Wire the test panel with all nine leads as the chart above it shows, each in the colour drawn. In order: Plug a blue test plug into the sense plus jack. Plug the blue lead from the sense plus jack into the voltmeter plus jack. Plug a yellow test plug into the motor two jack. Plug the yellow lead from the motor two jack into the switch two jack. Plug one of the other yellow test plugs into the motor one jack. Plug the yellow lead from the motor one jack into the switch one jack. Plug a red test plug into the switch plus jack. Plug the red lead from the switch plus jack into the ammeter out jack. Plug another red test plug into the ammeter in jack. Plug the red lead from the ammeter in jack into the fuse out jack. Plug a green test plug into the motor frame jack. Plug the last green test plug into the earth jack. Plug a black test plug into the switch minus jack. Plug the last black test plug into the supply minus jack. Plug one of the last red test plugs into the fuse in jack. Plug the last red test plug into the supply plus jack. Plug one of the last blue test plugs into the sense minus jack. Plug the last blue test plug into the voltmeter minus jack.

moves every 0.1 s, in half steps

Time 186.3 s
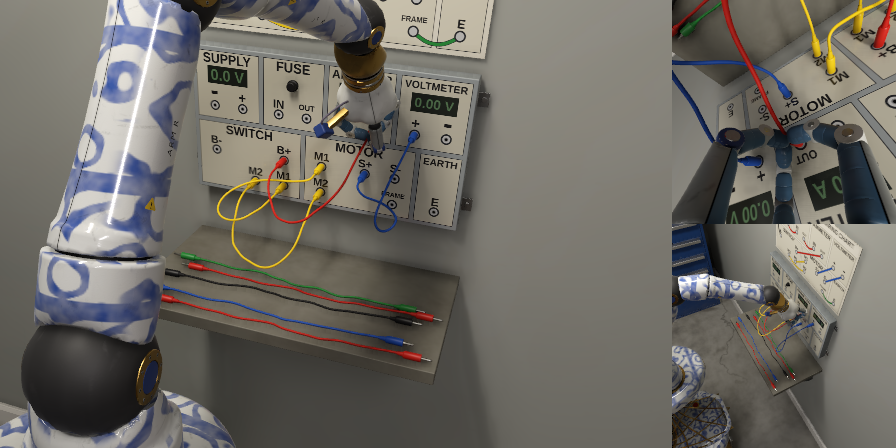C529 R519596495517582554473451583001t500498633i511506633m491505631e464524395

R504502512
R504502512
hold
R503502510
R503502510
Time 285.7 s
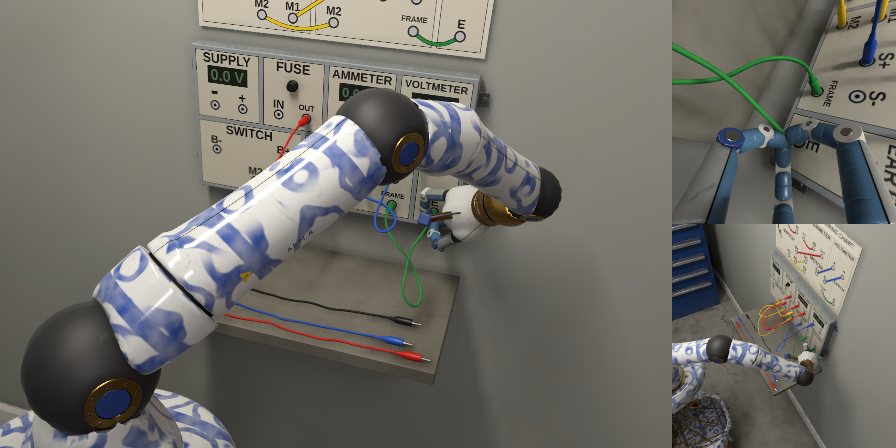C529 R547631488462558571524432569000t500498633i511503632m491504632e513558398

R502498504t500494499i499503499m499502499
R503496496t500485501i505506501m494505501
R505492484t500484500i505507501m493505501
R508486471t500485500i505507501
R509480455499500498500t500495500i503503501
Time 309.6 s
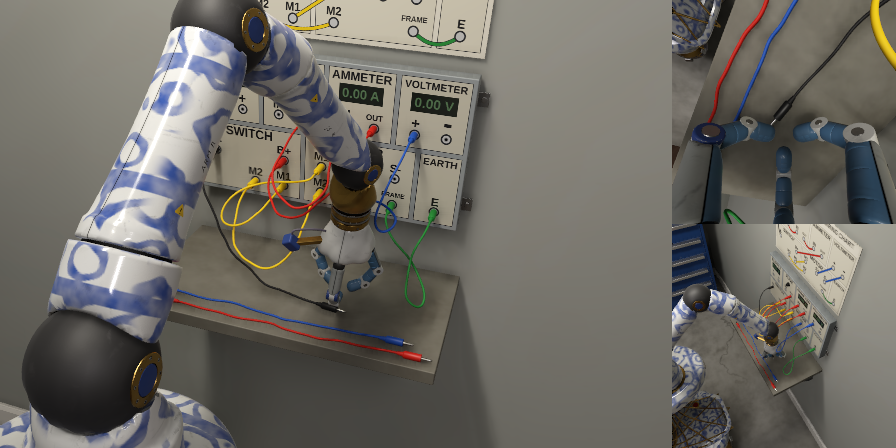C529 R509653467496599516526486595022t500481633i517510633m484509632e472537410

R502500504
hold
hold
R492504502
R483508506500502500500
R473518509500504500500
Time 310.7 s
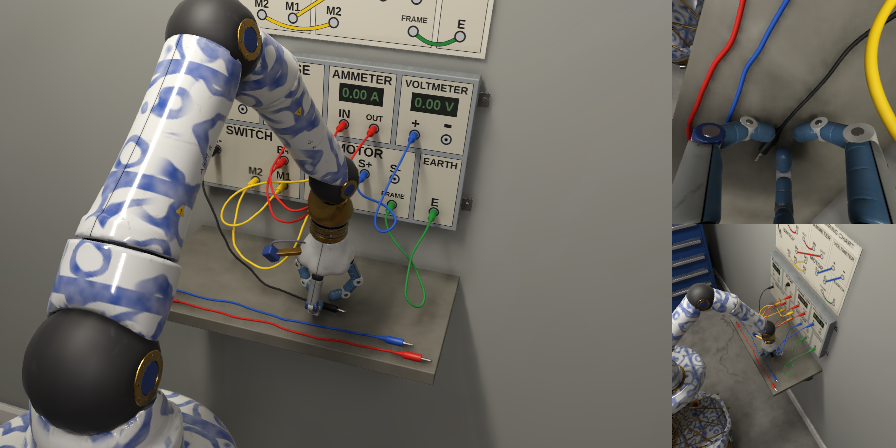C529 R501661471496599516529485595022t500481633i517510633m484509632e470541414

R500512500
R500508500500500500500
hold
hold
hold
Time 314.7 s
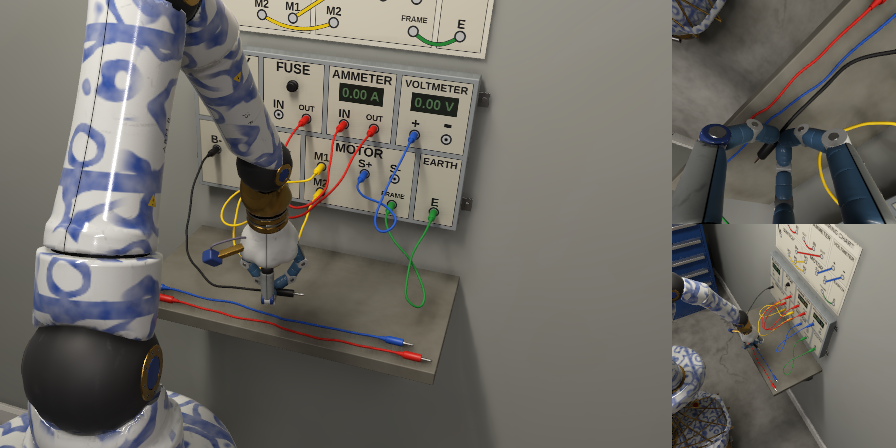C529 R479647459502597525496475597002t500486633i502501635m490505635e459524395

R434466497503462487500i498499498m507496498
R436466502501462488500m507496498
R437464504500462487500t500501499m507496498
R437460509500462487500m508496497
R437456513501462488500t500503498i495498496m506497495
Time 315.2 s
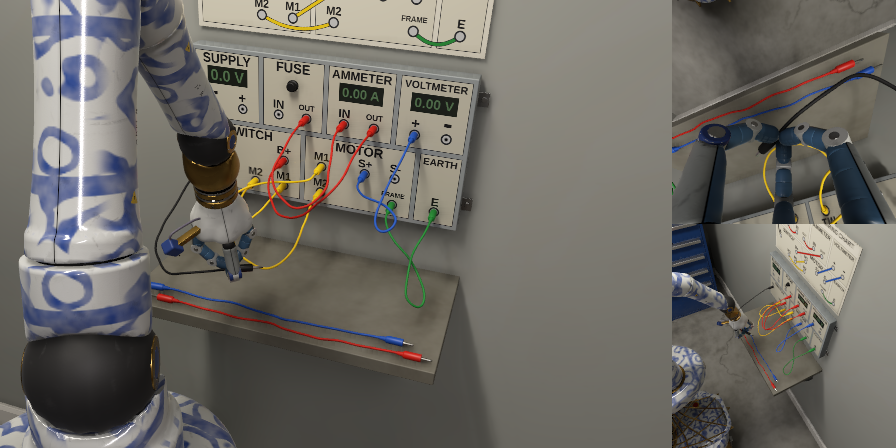C529 R463637460505596528461476589002t500485634i504500635m493504636e450519386

R441452516501464488500t500506496i492497493m508495492
R440448519500462487500t500508495i489495490m511494490
R440444523500462487500t500508495i488495490m512494490
R442442527500462487500
R445440529500462487500t500507496i490496492m510495492
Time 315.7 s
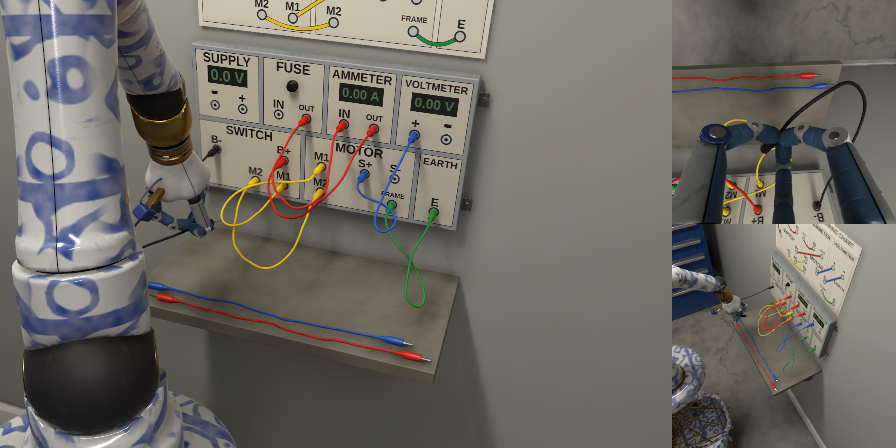C529 R449625465506595530433481572001t500486633i503500634m493503634e447517380

R447438533500462487500t500505497i492497494m508496494
R452438537500464487500t500504498i493497495m507497495
R459438543502464486500m508496495e483504506
R469444554503464483500m507496495
R480450563503468483500m508496495
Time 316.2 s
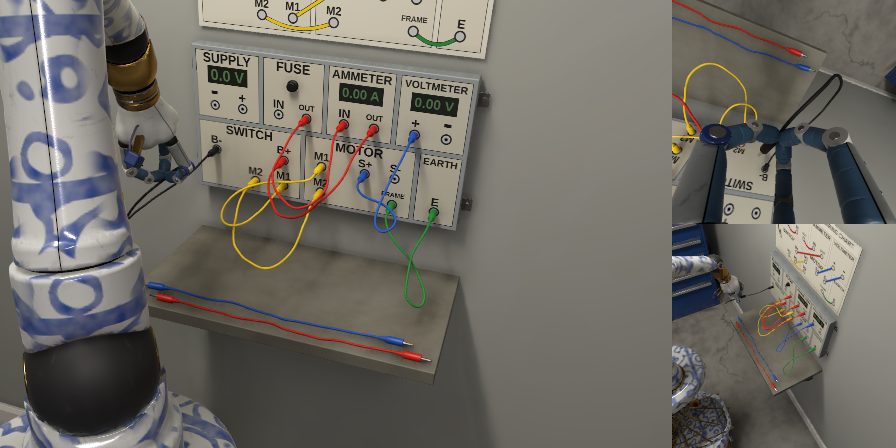C529 R437607478509594533410493543001t500486633i503500634m492504635e443518381

R494462574504472485500t500505497i492497494m509496494
R506472580505476487500t500506496i491496493m509495493
R516484581505482488500t500507496i490496492m510495492
R520494581507486492500i489495492m511494492
R522502576506490495500t500508495i489495491m512494491
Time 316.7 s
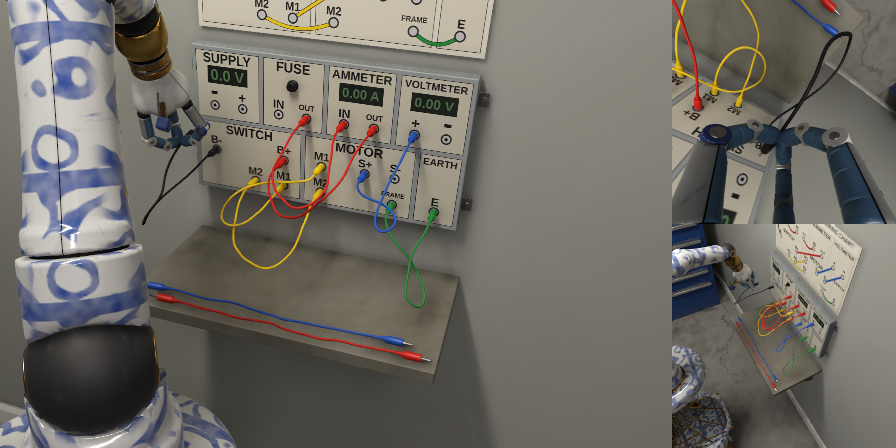C529 R439602499512592538403502526001t500486633i503501634m493504635e441524394

R522506567
R519508551
R512506538502500499500
R508504525t500506496i490495492m510494492
R504502518t500504497i492497494m508496494
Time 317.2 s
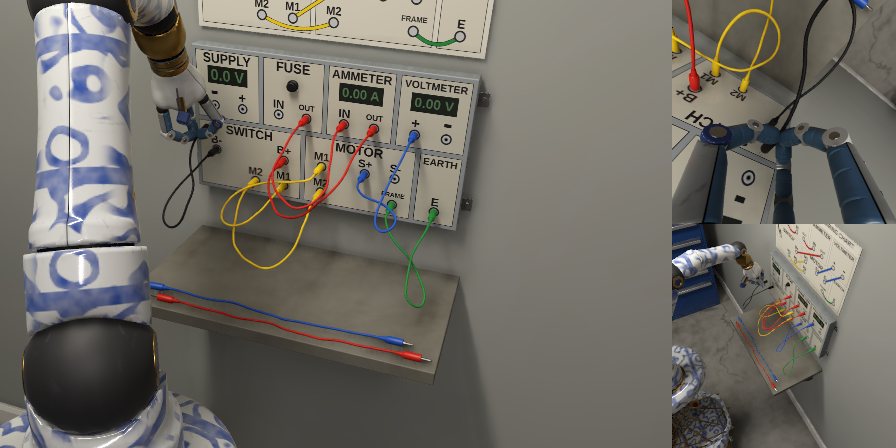C529 R443604509513592538403503525000t500487633i503501634m493504634e441531405

Rt500504498i493497495m507496495
hold
hold
hold
hold
R501490502507502501500
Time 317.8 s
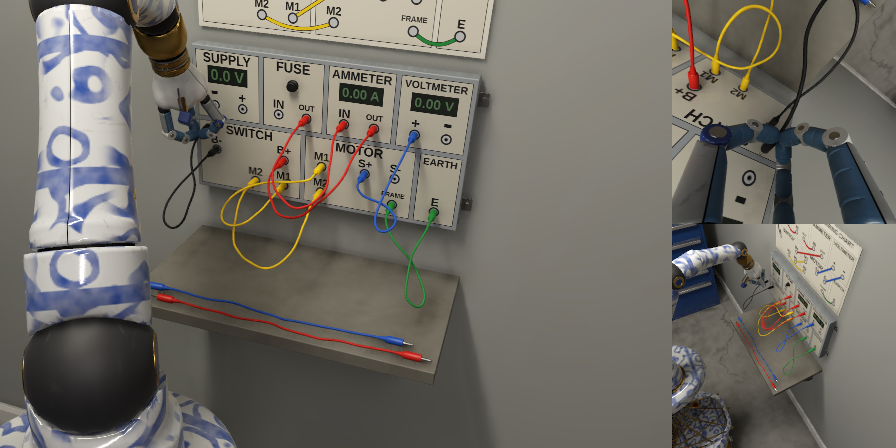C529 R443604510513591539403503525001t500486633i503501634m492504635e441531406

R501480502512506501500
R500472500515508499500
R498472501515510499500
R498480505513508500500
R498490510
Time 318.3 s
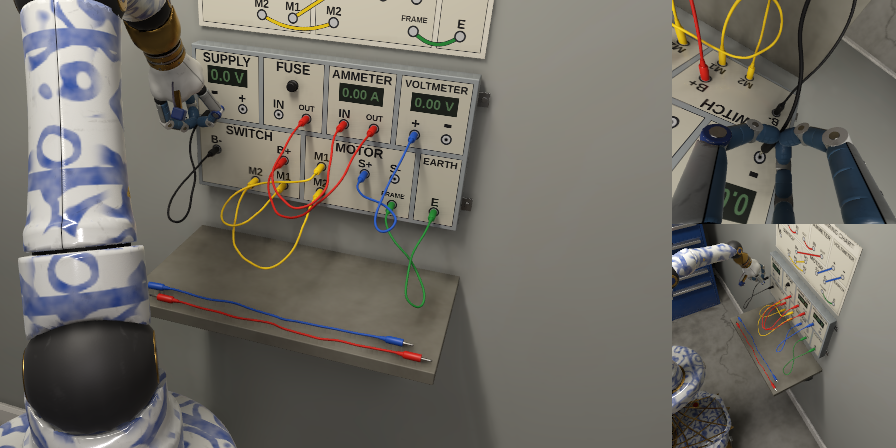C529 R443598511515586549405499531001t500486633i503501634m492504635e440528401

hold
hold
hold
hold
hold
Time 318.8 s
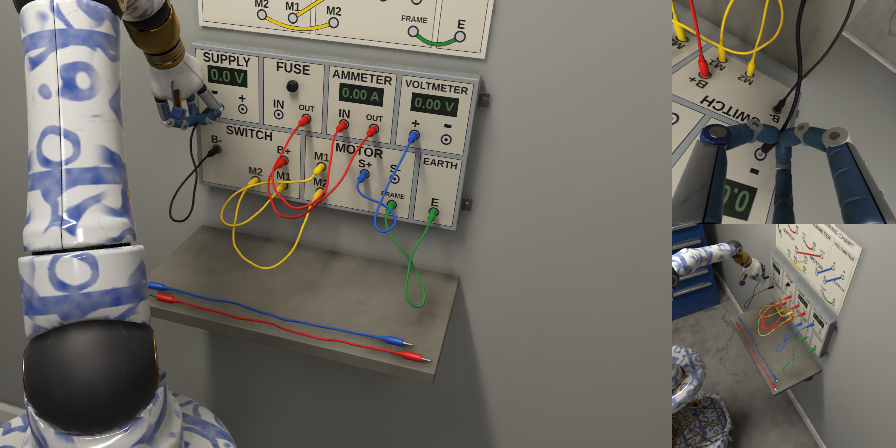C529 R443598512515586549405499532001t500486633i503501634m492504635e440528401

R502498504
R501500506
R502500508
R501502506
R501502506
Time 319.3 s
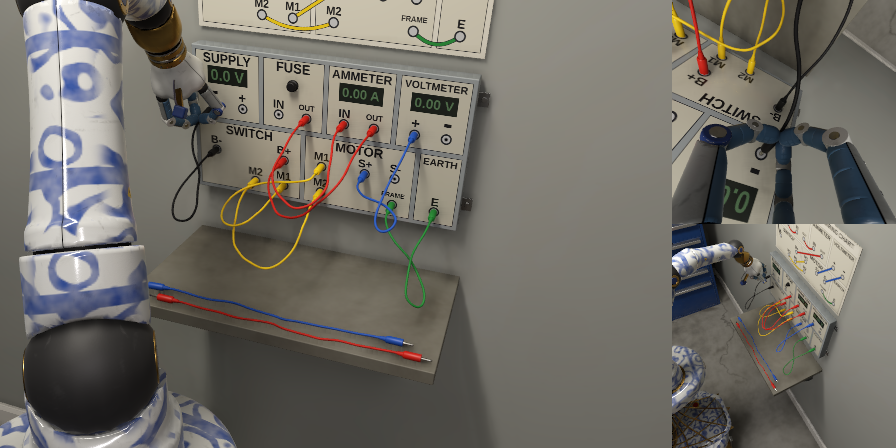C529 R443598514515586549405499532001t500486633i503501634m492504635e440529402

R499500507
R500500509
R502500508
R502502508
R499500507
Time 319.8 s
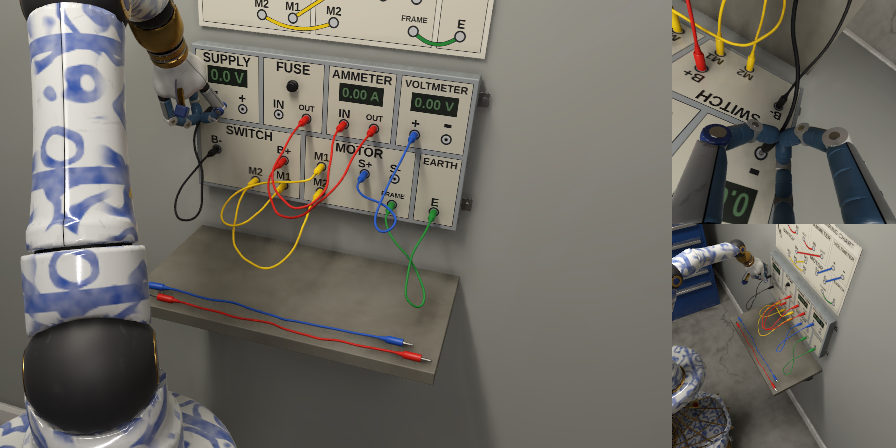C529 R443599516515586549405499532001t500486633i503501634m492504635e440531404

R499500507
R500500500t500505497m508496494
Ri492496494m509496494
hold
hold
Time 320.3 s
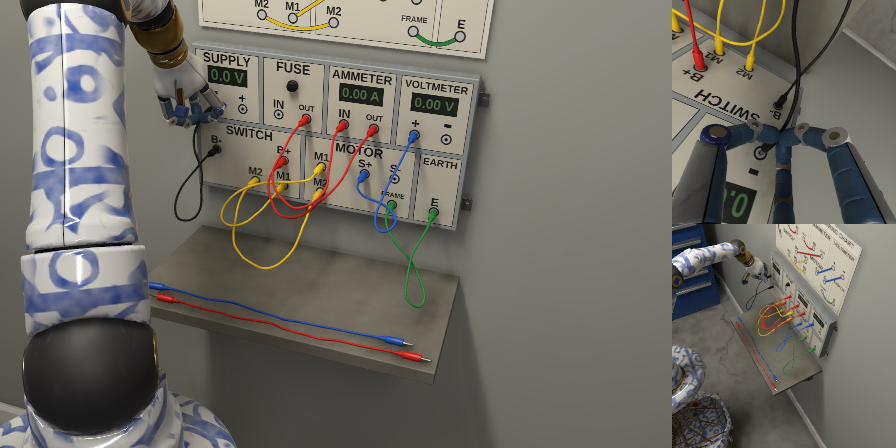C529 R443599516515586549405499532001t500486633i503501634m493504635e440531405

hold
hold
R502496499t500504497i493497495m507496495
R502496499504500500500
R503494501506500499500
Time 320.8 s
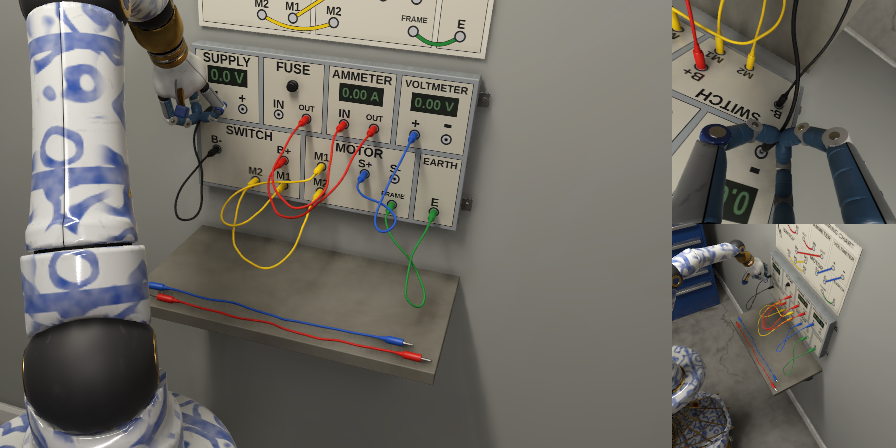C529 R443598516515585551405498532001t500486633i503500634m493504635e440530404

R501494502505500497500
R501494502505500497500
R501494502506500499500t500505497i492497494m508496494
R502494504506500499500t500506497i491496494m509495494
R502496504t500506496i490496493m510495493
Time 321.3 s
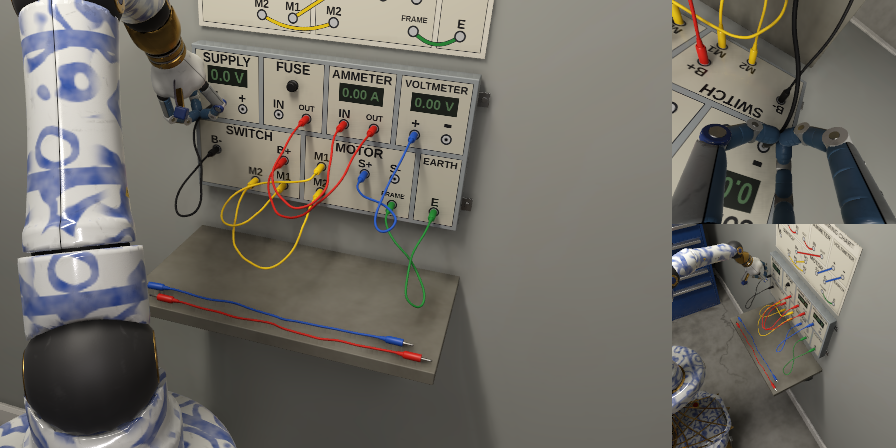C529 R444597516517582555405498532001t500486633i503500634m493504635e439529402

R502498504502500499500t500507496i490495492m510494492
Ri489495491m511494491
Rt500508495i488495491
hold
hold
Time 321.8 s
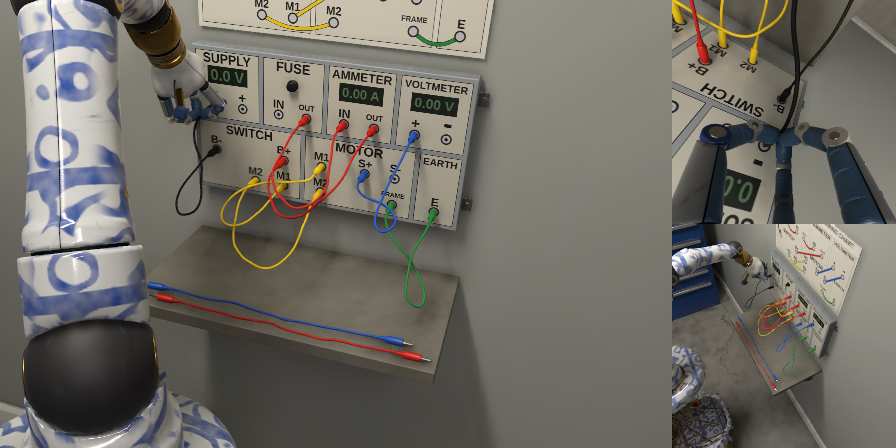C529 R444597516517582555405498532001t500486633i503500634m493504634e439529402

hold
hold
hold
hold
hold
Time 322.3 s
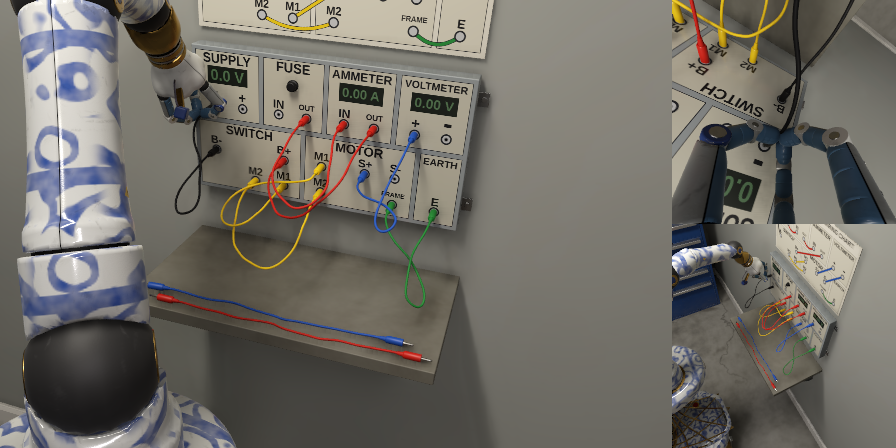C529 R444597516517582555405498532001t500486633i503501634m493504634e439529402

hold
hold
hold
hold
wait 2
R504498509
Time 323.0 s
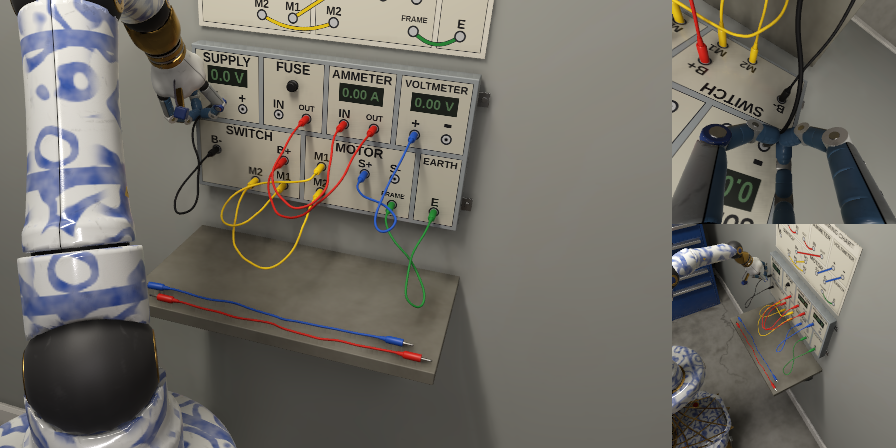C529 R444597516517582555405498532000t500486633i503500634m493504634e439529402

R505498515
R508498521
R508500516
R507498514
R507500514
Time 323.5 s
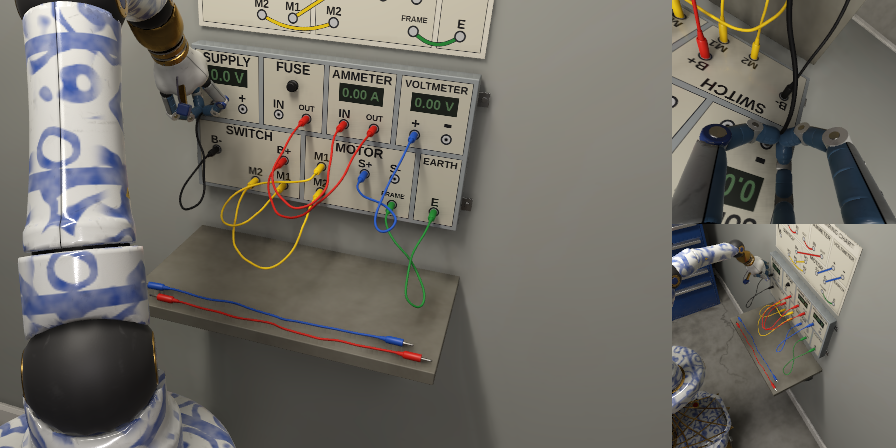C529 R444596518517582555405498532000t500486633i503500634m493504634e439530404

hold
hold
hold
R504500507
R504502509
hold
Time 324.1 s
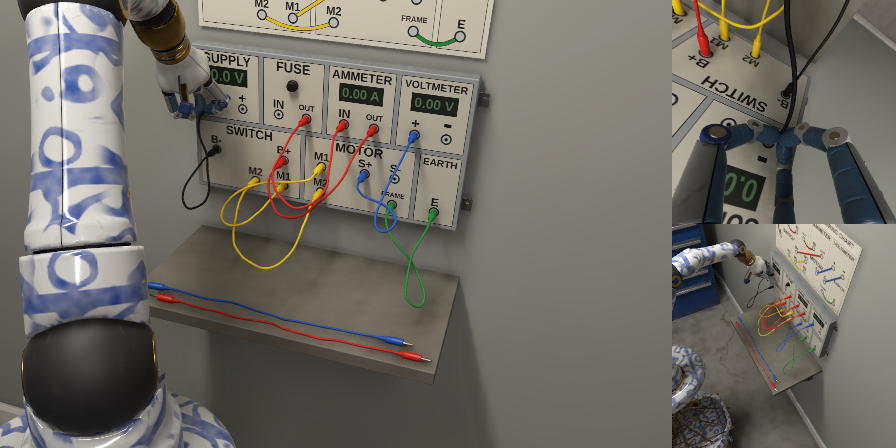C529 R445596519517582555405498532000t500486633i503500634m493504634e440531404

hold
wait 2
R503500510
R504498512
R504498513
hold
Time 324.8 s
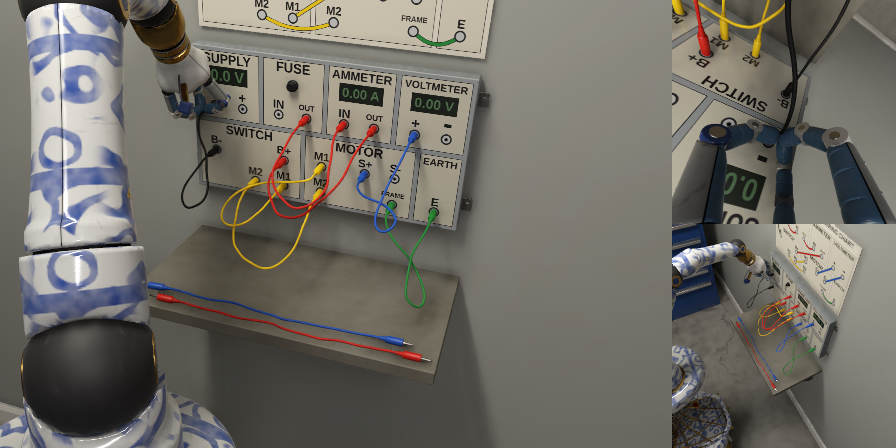C529 R445595519517582555405498532000t500486632i503500634m493504634e440531405

hold
hold
hold
hold
R504500513
hold
R504502513
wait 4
Rt500507496i489495492
R504500512t500503498i496499495m504497495
R503498505t500498499i507506498m495502497
R500494500500500500500t500495500i513509499m490505498
R496490488t500494502i514509500m491504500
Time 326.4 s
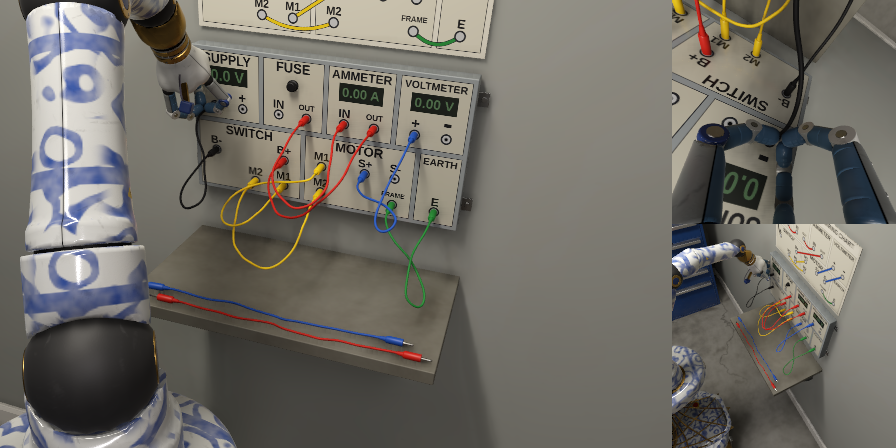C529 R445595519517582555405498532008t500485631i508505632m490506631e440530404

R494488474498502501500t500495502i509506501
R495486458495502503500t500498501i504502501
R497486448493502504500m499501500
R497490436491504504500t500501500
R498494429490506507500i499500500
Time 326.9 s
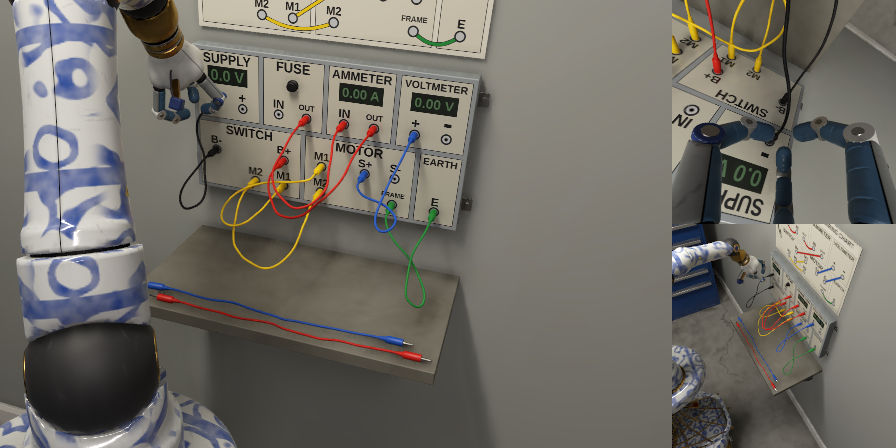C529 R444592510516584552406497534023t500480633i517510633m484509633e441525395

R504500422488508508500
R511508419487512509500
R523516415486516512500
R531524413485520514500
R542532410485522514500
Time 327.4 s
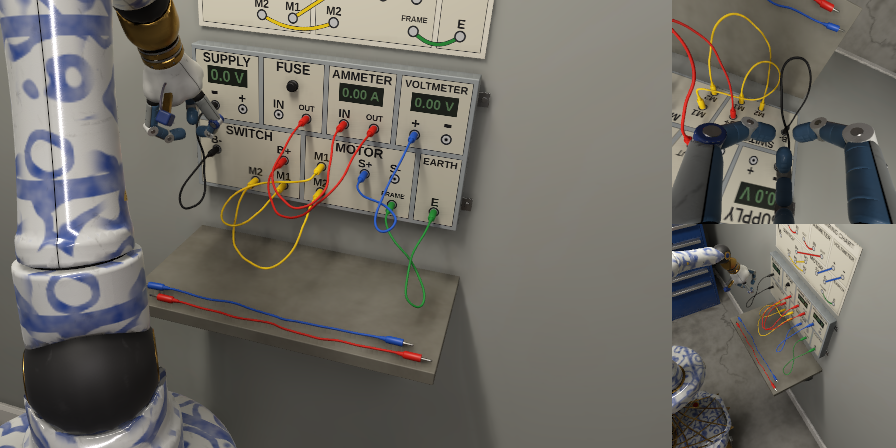C529 R448595487513590541411493545022t500481633i516510633m483510633e445518382

R549538406483526515500
R555540408483528515500
R560542414483530515500
R566546422485530514500
R573550430485532514500
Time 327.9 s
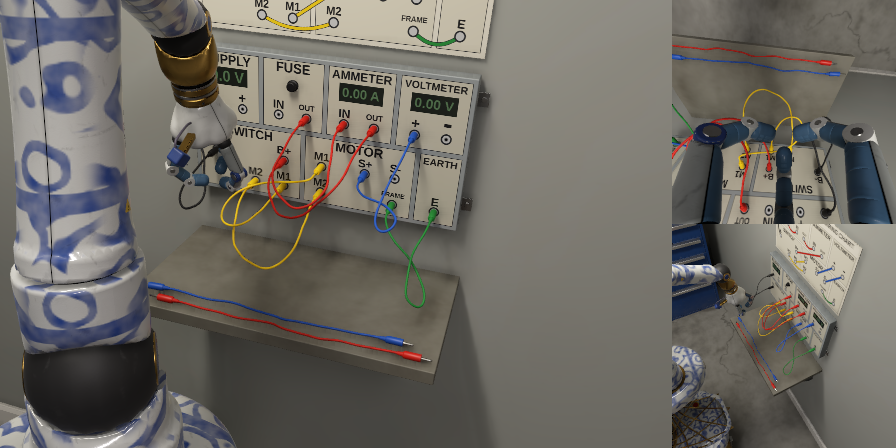C529 R462606464509596527426489567022t500481633i516510633m483510633e451515371

R582552439487532513500
R586554448487532511500
R588554452489534510500
R590556451488534508500
R593556454490534507500
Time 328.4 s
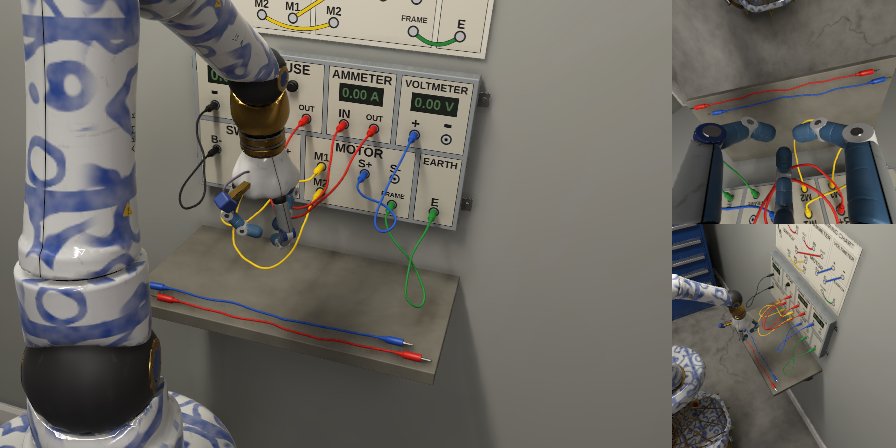C529 R484620449505599514451490586022t500481633i516510633m483510633e455515375

R593554458490534507500
R593554463492534506500
R595552466494534505500e527524558
R598552469496532504500
R598552473495532503500
